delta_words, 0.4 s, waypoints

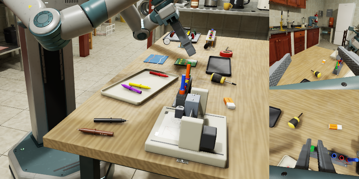R 192 210 851, 56 83 -10, -17 0 -99, 17. L 290 51 1196, 25 7 -97, -95 -19 -26, 128. Camera 348, 1 38 92, 100 -3 0

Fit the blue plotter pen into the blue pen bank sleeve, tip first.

R left 14 up 26 near 45 ccw 20 tipleft 3 open 8 L tipaway 0
